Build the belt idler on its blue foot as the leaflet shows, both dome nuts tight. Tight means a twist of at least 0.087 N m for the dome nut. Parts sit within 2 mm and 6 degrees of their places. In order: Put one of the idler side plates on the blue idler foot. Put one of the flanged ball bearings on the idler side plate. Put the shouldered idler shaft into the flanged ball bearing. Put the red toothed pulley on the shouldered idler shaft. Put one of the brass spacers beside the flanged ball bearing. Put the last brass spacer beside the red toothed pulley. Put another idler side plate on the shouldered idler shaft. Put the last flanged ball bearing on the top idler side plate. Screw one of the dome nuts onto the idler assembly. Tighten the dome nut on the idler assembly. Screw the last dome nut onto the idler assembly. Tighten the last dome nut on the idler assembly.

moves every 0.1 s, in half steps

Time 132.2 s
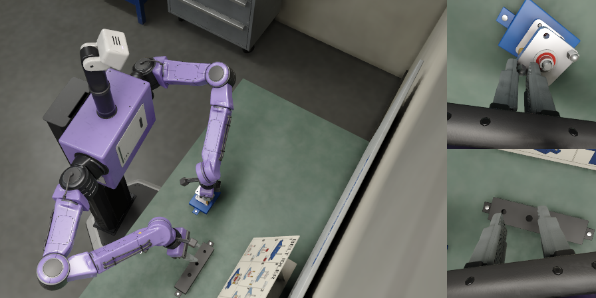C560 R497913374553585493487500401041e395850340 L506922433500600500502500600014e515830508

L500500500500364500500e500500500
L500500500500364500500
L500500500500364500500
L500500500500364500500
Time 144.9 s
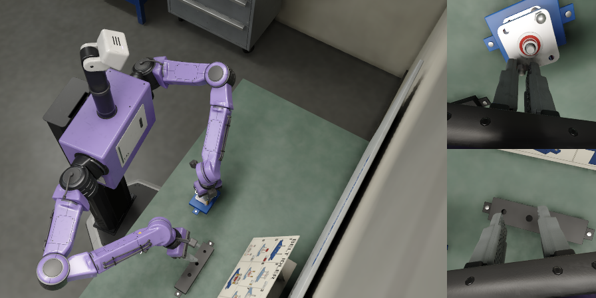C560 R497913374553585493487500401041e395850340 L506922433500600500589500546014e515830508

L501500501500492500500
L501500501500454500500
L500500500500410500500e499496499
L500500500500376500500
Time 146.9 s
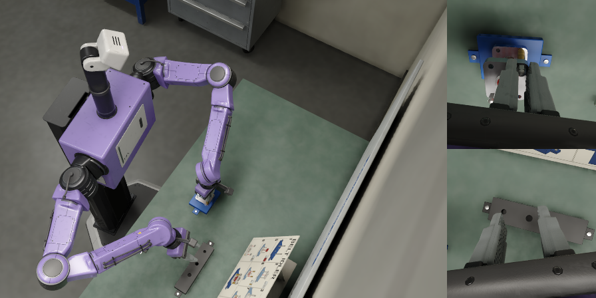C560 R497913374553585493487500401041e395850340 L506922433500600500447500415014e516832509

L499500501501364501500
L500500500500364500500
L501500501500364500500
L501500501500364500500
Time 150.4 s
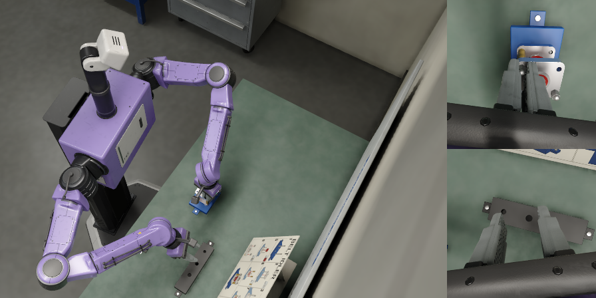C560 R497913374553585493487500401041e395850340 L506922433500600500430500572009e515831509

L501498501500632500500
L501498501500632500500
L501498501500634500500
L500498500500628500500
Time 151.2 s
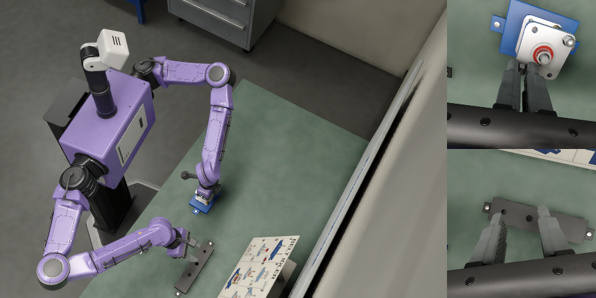C560 R497913374553585493487500401041e395850340 L506922433500600500542500591010e515830508

L499498501500504500500
hold
hold
L499498501500500500510
L499498501500500500504
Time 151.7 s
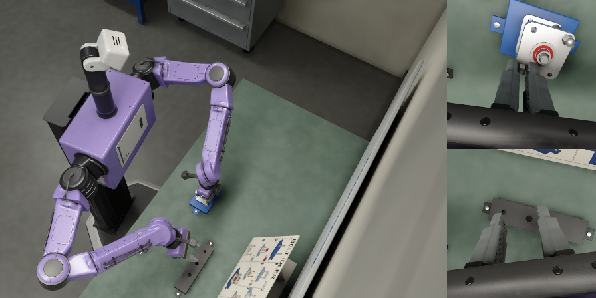C560 R497913374553585493487500401041e395850340 L506922433500600500543500590020e515830508

hold
hold
L500488500
L500468500
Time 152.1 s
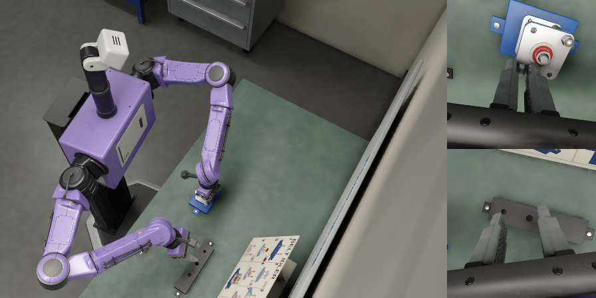C560 R497913374553585493487500401041e395850340 L506921433500600500543500590014e515830508

L494440508500500500516e490462516
L483420517e487450530
L470412529500500500528e485444540
L461412537
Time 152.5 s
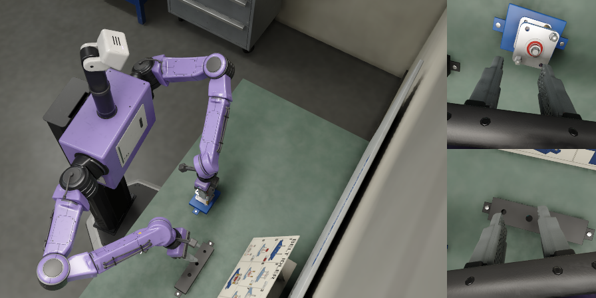C560 R497913374553585493487500401041e395850340 L504909436500600500543500590050e513822513

L462424539501500501510
L468440533
L477462523
L488480511
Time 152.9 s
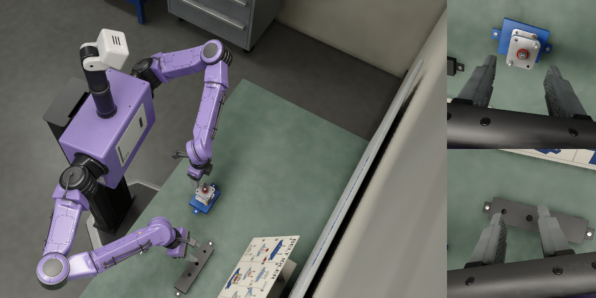C560 R497913374553585493487500401041e395850340 L498898442500600500543500590060e511816520

hold
hold
hold
hold
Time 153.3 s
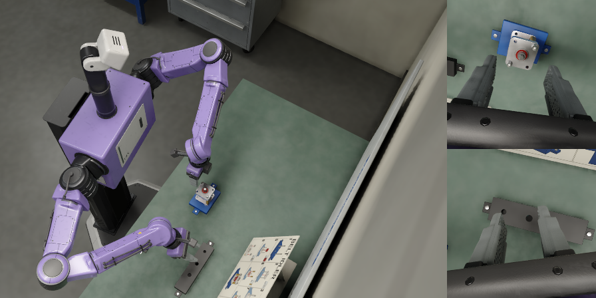C560 R497913374553585493487500401041e395850340 L497897442500600500543500590060e511815521

hold
hold
hold
hold
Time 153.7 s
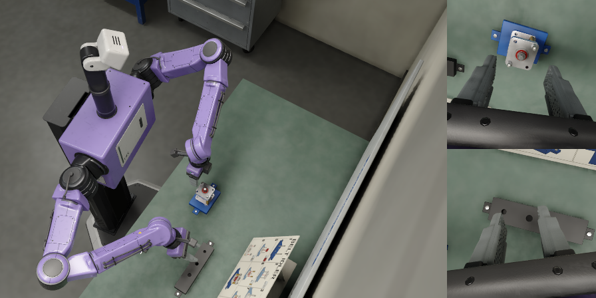C560 R497913374553585493487500401041e395850340 L497897442500600500543500590060e511815521

hold
hold
hold
hold
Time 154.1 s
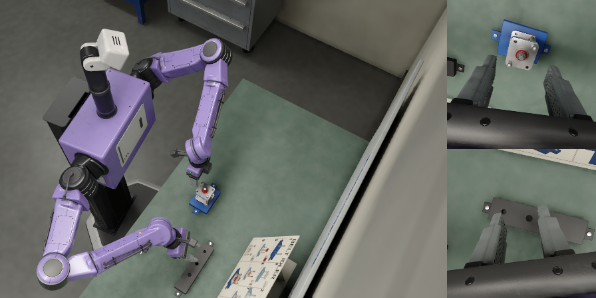C560 R497913374553585493487500401041e395850340 L497897442500600500543500590060e511815521

done
